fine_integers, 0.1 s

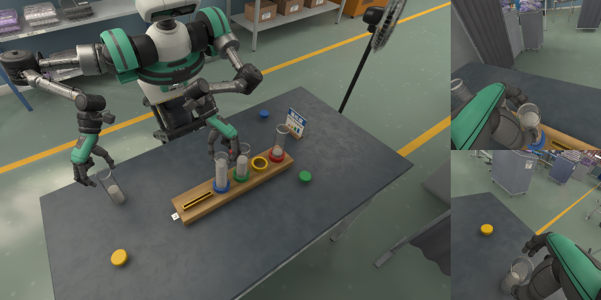R 430 -424 156, 26 13 -96, 42 -91 -1, 61, tips 15 9 125, 24 84 125, 6 85 126, -10 40 66, -21 39 59. L 601 -86 190, 32 -34 -88, -73 -69 0, 37, tips 15 -20 124, 24 -72 126, 6 -72 125, -10 -43 56, -22 -42 51. Base. Camera 1017 -330 786, -56 35 -75, 53 85 0
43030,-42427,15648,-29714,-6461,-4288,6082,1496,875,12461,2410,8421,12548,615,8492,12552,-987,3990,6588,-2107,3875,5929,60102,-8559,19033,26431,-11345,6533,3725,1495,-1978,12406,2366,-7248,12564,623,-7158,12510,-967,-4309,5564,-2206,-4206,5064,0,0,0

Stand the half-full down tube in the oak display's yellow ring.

42953,-42441,15007,-29715,-6469,-4287,6127,1503,883,12463,2408,8439,12549,612,8509,12555,-993,3980,6585,-2075,3875,5927,60026,-8473,18593,26432,-11344,6538,2241,1617,-3550,12098,2263,-6418,12419,618,-6427,12307,-976,-4331,5558,-2175,-4208,5058,-10,11,-1
